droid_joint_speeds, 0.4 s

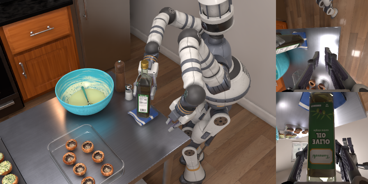R joints 129 -12 77 78 -48 -12 -10, 336 341 141, 8 92 -37, -100 9 0, 61. L joints 158 5 -88 100 47 -93 -53, 212 482 118, 26 -26 -93, -66 65 -37, 16. Torso joints 431. Camera 260 1241 961, 8 -74 -67, -99 -11 0

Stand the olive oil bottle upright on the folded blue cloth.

[-0.02, -0.02, -0.03, -0.01, 0.00, 0.01, -0.01, 0.25, 0.00, 0.00, 0.00, -0.01, 0.00, 0.00, 0.00, 0.87, 0.000]
